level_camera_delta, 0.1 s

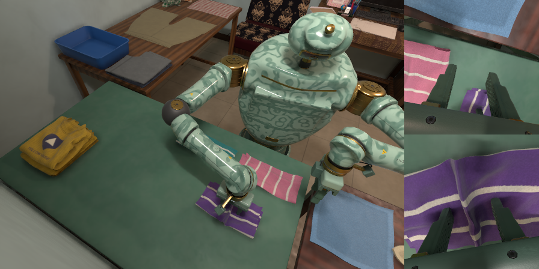R 130 768 303, 0 100 -1, -88 0 48, 52. L 378 630 297, -5 98 -17, -40 -18 -90, 41. Base. Camera 1541, 3 77 64, 100 -3 0

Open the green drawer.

R499503501500500500490 L500500500 B500500500
